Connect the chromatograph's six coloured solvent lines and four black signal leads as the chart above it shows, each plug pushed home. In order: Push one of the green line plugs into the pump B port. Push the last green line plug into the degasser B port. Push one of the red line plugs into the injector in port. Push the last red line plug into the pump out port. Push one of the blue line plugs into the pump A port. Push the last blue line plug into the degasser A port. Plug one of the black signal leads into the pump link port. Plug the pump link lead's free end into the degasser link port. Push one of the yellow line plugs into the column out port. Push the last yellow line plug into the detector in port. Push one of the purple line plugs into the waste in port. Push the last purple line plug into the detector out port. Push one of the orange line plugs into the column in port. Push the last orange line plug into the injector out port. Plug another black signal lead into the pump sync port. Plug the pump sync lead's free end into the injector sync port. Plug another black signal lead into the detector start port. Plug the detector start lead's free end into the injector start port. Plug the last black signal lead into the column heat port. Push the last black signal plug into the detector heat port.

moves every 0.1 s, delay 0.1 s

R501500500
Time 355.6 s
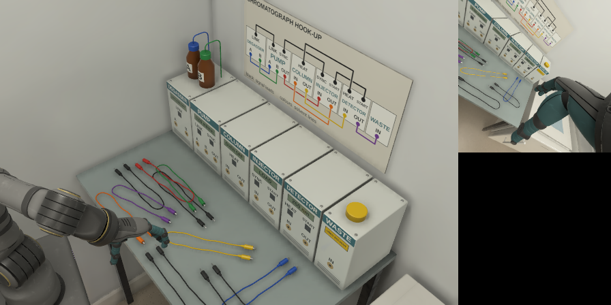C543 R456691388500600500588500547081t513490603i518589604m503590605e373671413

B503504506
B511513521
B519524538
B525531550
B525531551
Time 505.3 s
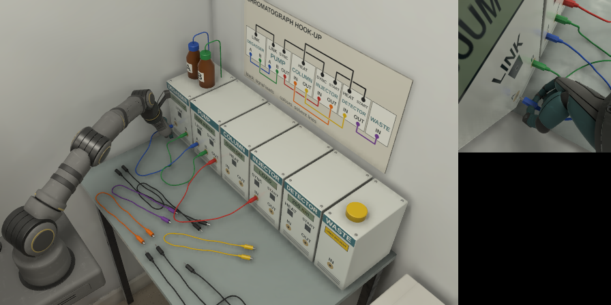C543 R442776581498565576542569442003t516528591i515548592m506538553e407712486

R502499499505494494500
hold
R502499500
R503499501
R504499502
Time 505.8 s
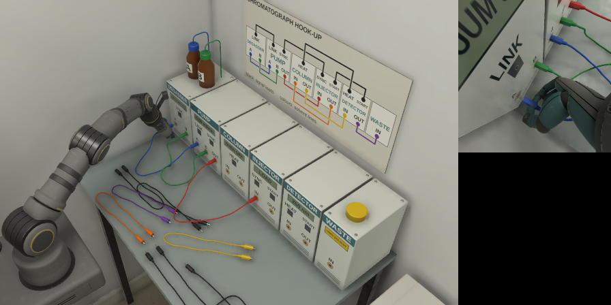C543 R442776581498561579549570447003t516528591i515548592m506538553e407709485

hold
R504499501
R503499501
R503499501
hold
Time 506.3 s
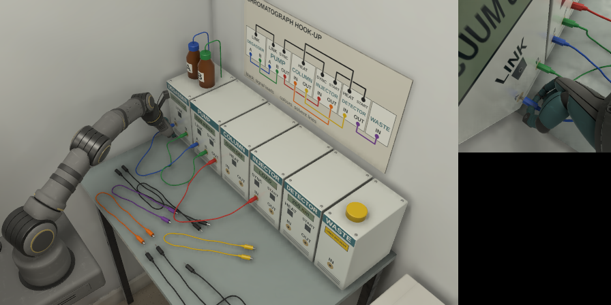C543 R443776582497561579549570447003t516528591i515548592m506538553e408710485

Rt501508496i502492496
Rt501509496i502491495
Rt501511495i502490494
Rt501512494i501488493
Rt502515492i502485490
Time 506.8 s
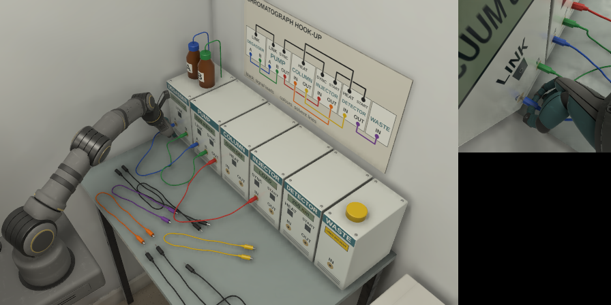C543 R444776582497562579549569447002t516529590i517548592m506538553e408711485

R501498501501502499500t502519489i502481486
R501497501501504499500
R501498500501505499500t502519489
R502498500501505499500t502517490i504483488
hold
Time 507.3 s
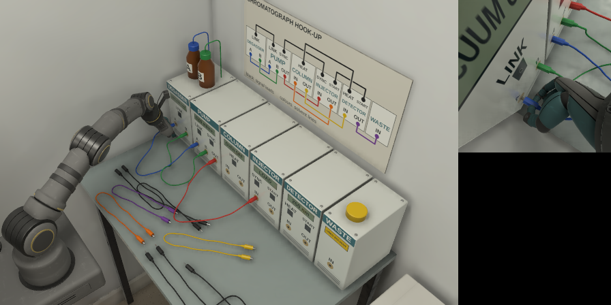C543 R444776582501561579548570446001t516529590i515548592m506538553e407710486

R503498501t502519489i504481487
R504499502
R505499503
R505499504
R506499504
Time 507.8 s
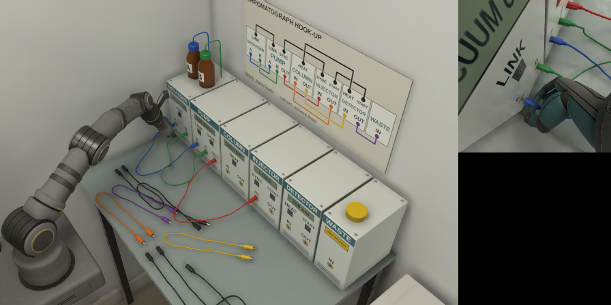C543 R444776583503561579547569445001t515529590i515548592m506538553e406711486

R507499505
R508498505
R508498506
R509498506
hold
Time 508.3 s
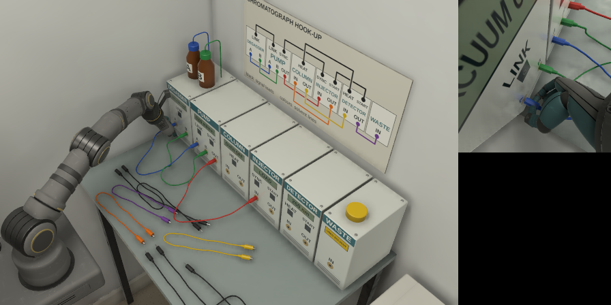C543 R446776584503561579546569445001t514530590i515548592m506538553e406714488

hold
R504499502
R502499499
R500499498
R499499497
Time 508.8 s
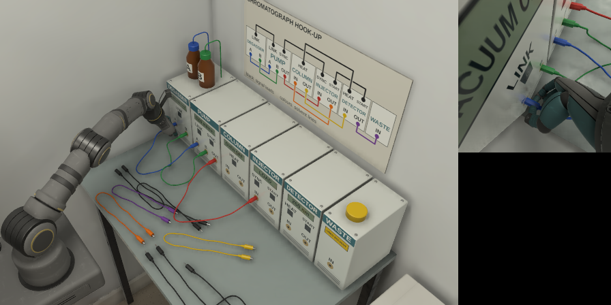C543 R446776584503561579547570445001t514530590i515548592m506538553e407713487

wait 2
Rt502517489i504482487
Rt501513493i503486491m500501499
Rt500509495i502490494
Rt500509496m500500499
Rt500507497i501492496
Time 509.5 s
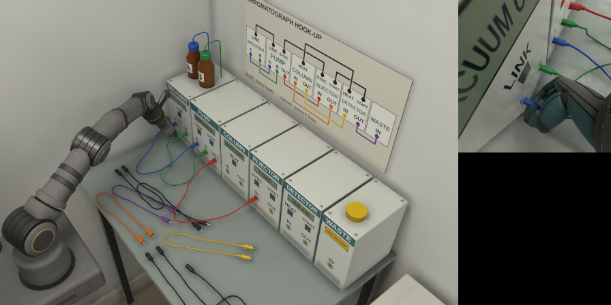C543 R445776583503561580547569445002t515529590i516548592m506538552e407712487

R501499499500499501500t500503499i499497499
R501499499499498502500t500500499i499500500m500500501
R500499499498497502500t500499500i500501500
R500499499498497503500t500498499i500501499
R500498498498497502500t500498500i500502499
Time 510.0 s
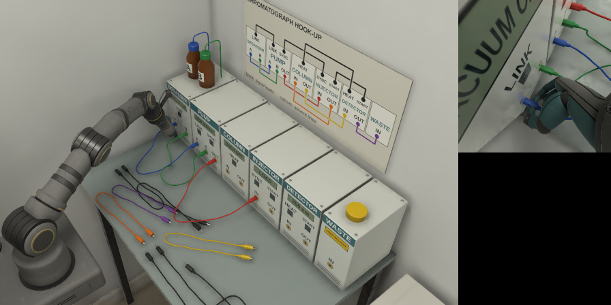C543 R445775583501562579547570445005t515527590i515550593m506538553e407713487

R499497496498497502500t500494501i499506499m500500501
R499495493499498502500i499507499m500499504
R498494490499498502500t500497500i500505499m500498506
R499494491i500502500m500499506
R499496494499499501500m500500505
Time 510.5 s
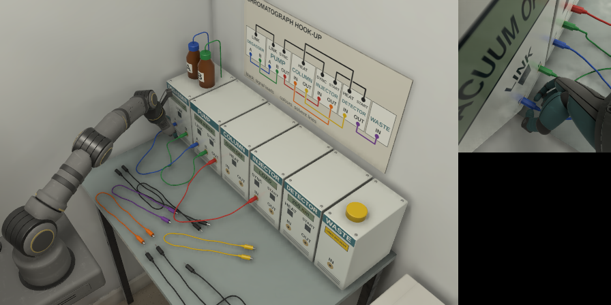C543 R445774581496563577547570445013t515522591i514557591m506537557e408711485

Ri500499500m500500504
R500499498
hold
hold
R497498495
R493497490499499500500
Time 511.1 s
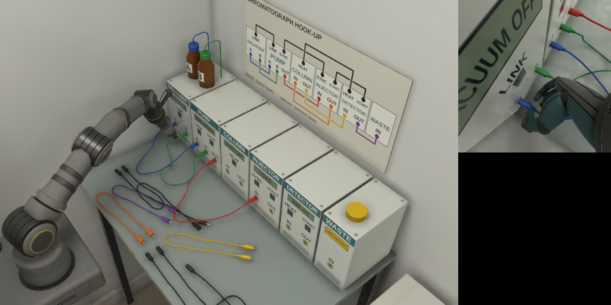C543 R444774580495564577547569445012t515522590i514556591m506536562e409710484

R488495479497499500500
R485494468493500501500
R486492454488503501500
R490492442483506502500
R497492434480511502500
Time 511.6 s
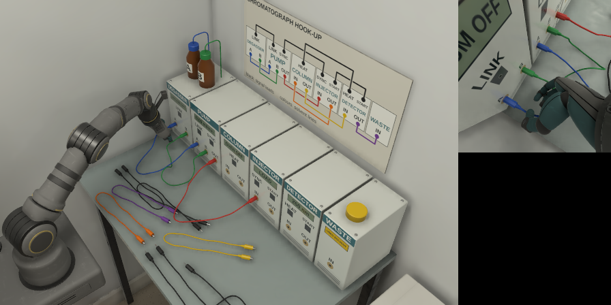C543 R440772570496569572546565440012t515522590i515556591m506536562e408699478

R505493430478515503500
R512494429479518503500e494480483
R517494429480521504500
R521495430482523504500
R524496431484525504500
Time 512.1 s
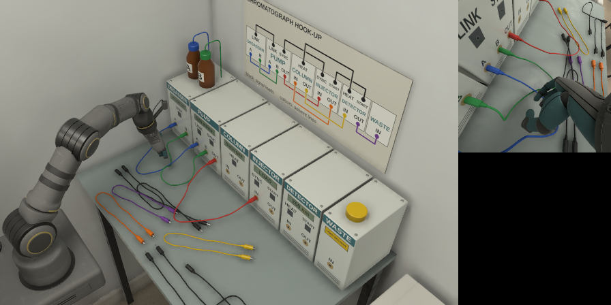C543 R443770543506585552529548417012t515522590i515556591m506536562e406691470

R527496432486526504500
R529497433487527505500
R530497434487529505500
R530498435488530505500
R531499435489531506500e519506485
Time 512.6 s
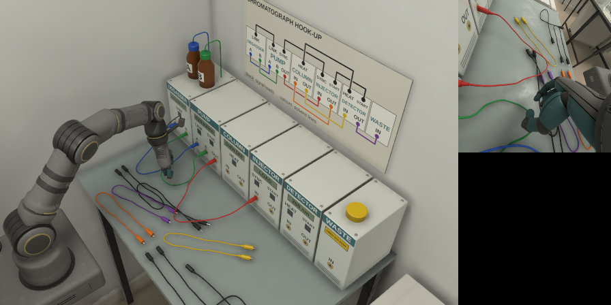C543 R455769517516594531495533406012t515522590i515556591m506536562e409689464

R531501435490531506500e524509482
R532502435491532506500e528513479
R533504436492532507500e531517477
R533507437492533507500e531522478
R533512439493534508500e533528479
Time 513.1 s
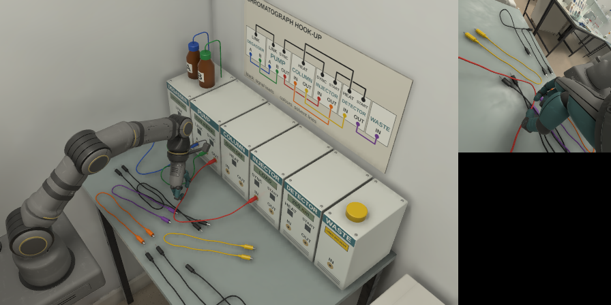C543 R467770493517598512454519413012t515522590i515556591m506536562e419694457

R530519448493533508500e534536483
R525524459494531509500e533543489
R519526472494526509500e529546493
R513525481495520507500e524542496
R508520489496514505500
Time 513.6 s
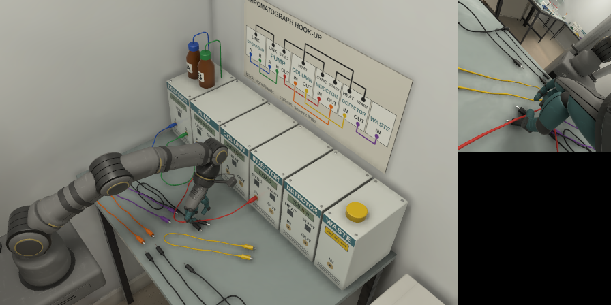C543 R477778475508600498422505438012t515522590i515556591m506536562e431709453

R504515494
R502509497499504502500
hold
hold
hold
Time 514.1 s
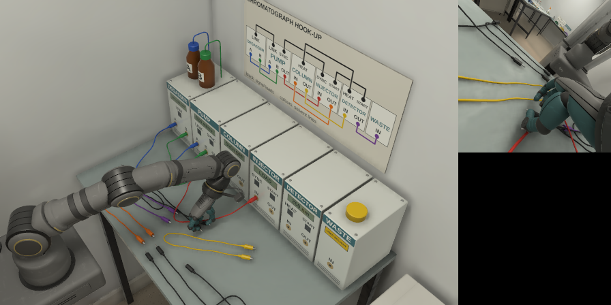C543 R479782473504600495416500445012t515522590i515556591m506536562e434715452

hold
R501504500
R501509500499500500500
R501515499
R500517499
R500515500
